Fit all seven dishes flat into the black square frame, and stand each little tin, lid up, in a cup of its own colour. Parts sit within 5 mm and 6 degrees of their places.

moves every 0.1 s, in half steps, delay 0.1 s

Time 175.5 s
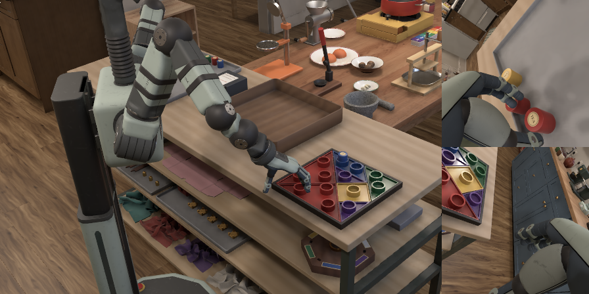C533 R523712531500600499599500511081t513490603i518589604m503590605r489590602e462621559 L385750802500600500574500433042t512488605i520433606m505434605r492466555e424660730

L497526496i500506500m500505500
L498520499t500495500i500507500m500505500
L498512499t500495500i500507500m500505500
L499506497t500495500i500507500m500505500
L499502497500500500500t500495500i500508500m500505500
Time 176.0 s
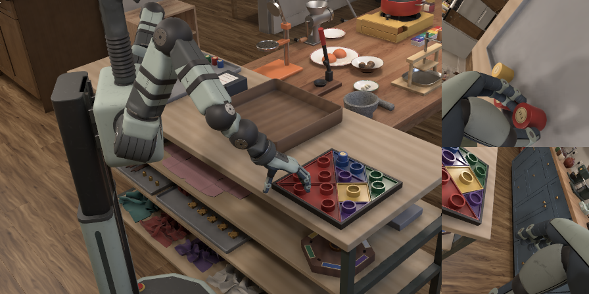C533 R523712531500600499599500511081t513490603i518589604m503590605r489590602e462621559 L385754802500600500574500433028t512482605i520442606m505441605r492466555e424663731

Lt500497500i500503500m500505500
Lt500500499i499502499m500503500
L499498497t501492498i499506498m500502499
L498492499t502486497i499508498m500503498r500500498
L498482499t502482496i499509498m500505498
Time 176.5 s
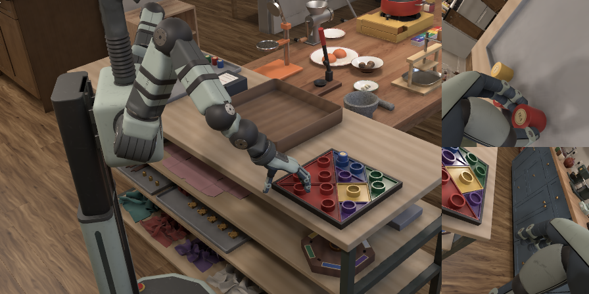C533 R523712531500600499599500511081t513490603i518589604m503590605r489590602e462621559 L385754802500600500574500433024t512481604i521445606m505444605r492466555e424663731

L499470497r500500497
L502458496i498510497m499506498
L515448492500504500500t502485496r500500498
L536446486500512500500r500500498
L562458477500520500500
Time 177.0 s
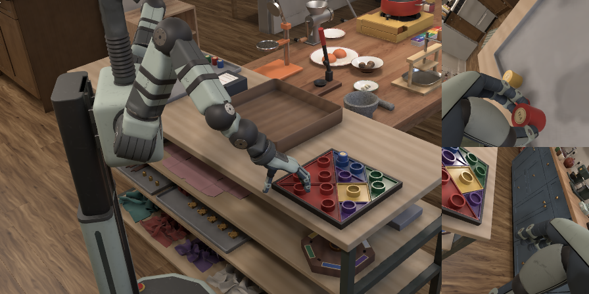C533 R523712531500600499599500511081t513490603i518589604m503590605r489590602e462621559 L391742800499600500570501428023t512480604i521445606m505444605r492466551e427654727

L586472468500528500500r500500498
L598480462500532500500
L599484461500532500500r500500498
L598484458500532500500
L594484456500532500500
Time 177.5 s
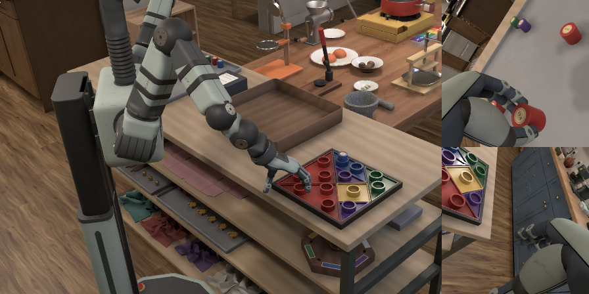C533 R523712531500600499599500511081t513490603i518589604m503590605r489590602e462621559 L415738791499600501548501412023t512480604i521445606m505444605r492466549e440643717

L592484455498534499500r500499499
L594484452498534499500
L595484450501534498500
L593484449501534498500
L592484446498534499500r500499499
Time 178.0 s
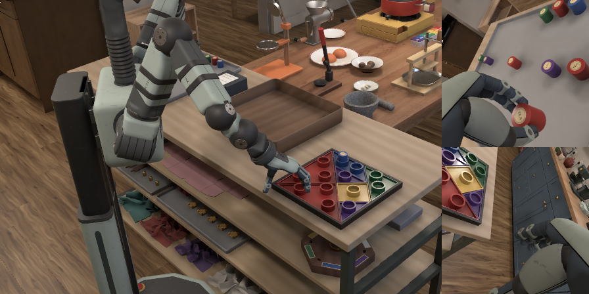C533 R523712531500600499599500511081t513490603i518589604m503590605r489590602e462621559 L444734777499600501515501401023t512480604i521445606m505444605r492465548e448635704

L591484444498534499500
L588488442500536500500
L587492439501536498500
L586496437501536498500
L583496438500534500500
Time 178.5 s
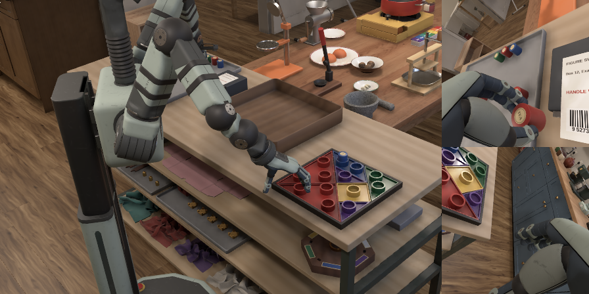C533 R523712531500600499599500511081t513490603i518589604m503590605r489590602e462621559 L468732760500600501481501402023t512480604i521445606m505444605r492464547e454631692

L582496435498534499500
L578498433498534499500
L577498432500536500500
L574498429500536500500
L572498428499536497500
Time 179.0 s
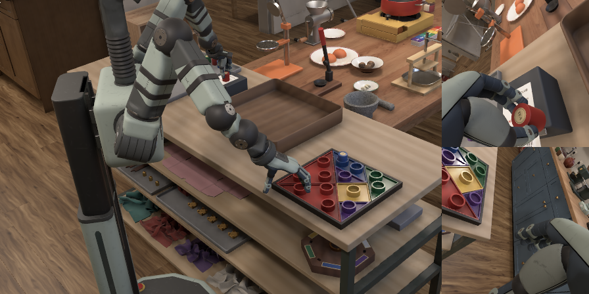C533 R523712530500600499599500511081t513490603i518589604m503590605r489590602e462621559 L490732741500600501450500413023t512480604i521445606m505444605r492464547e459629681

L570500427499534497500
L567502425500534500500
L568504422500536500500
L567502421500536500500
L562502421498534499500
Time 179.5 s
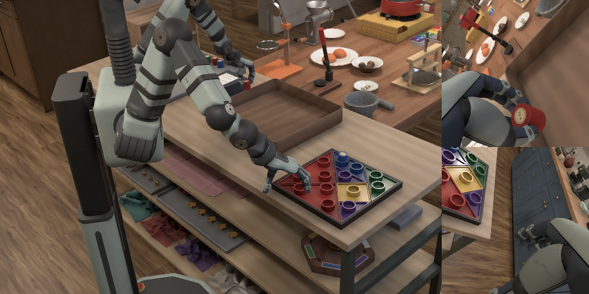C533 R523712530500600499599500511081t513490603i518589604m503590605r489590602e462621559 L509733720499600501424500435023t512480604i521445606m505444605r492464547e463630672

L559502418499534497500
L558502417501536498500
L557502412500536500500
L556502411498536499500
L551502411498536499500
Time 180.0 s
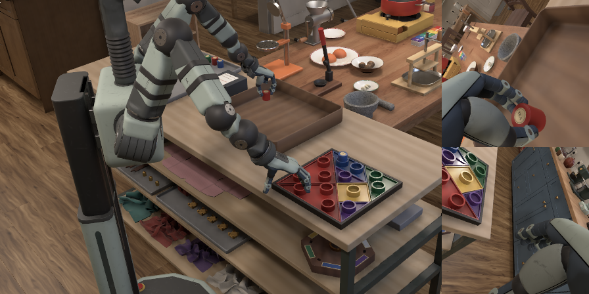C533 R523712530500600499599500511081t513490603i518589604m503590605r489590602e462621559 L524734699500600500408500460023t512480604i521445606m505444605r492464547e466631663

L550502409500536500500
L547502407500534500500e515516463
L545502406498534499500e515516469
L544502404499536497500e511512490
L541500404501536498500e512512494
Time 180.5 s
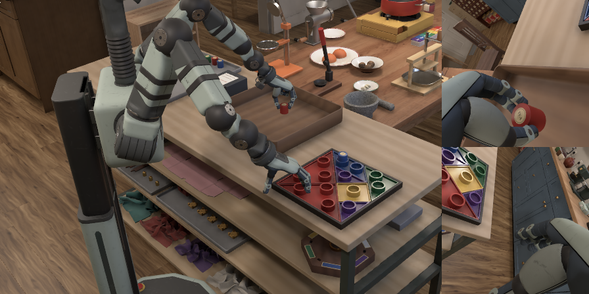C533 R523712530500600499599500511081t513490603i518589604m503590605r489590602e462621559 L537735673500600500400500493023t512480604i521445606m505444605r492464547e469635656

L539502405500534500500e513514495
L536502402500534500500t501485496i498511497m501506498e517518497
L534500401498534499500e517520493
L533502398498534499500e521524497
L530506399500534500500e524530496
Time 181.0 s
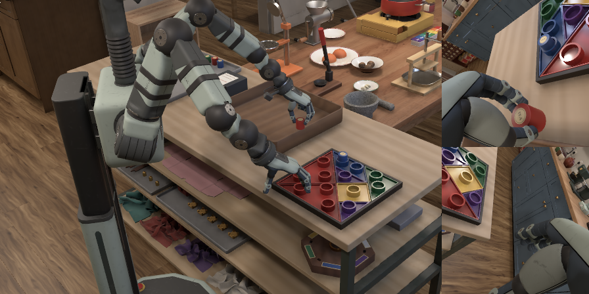C533 R523712530500600499599500511081t513490603i518589604m503590605r489590602e462621559 L548736643500600500404500528023t511480604i521445606m506444605r492464547e473639654

L528508400501532498500t502489498i498508498m500503499e526534497
L525510397498532499500e528540491
L524508398498532499500e529544490
L521510399500532500500e530550483
L520510403500530500500e528554483
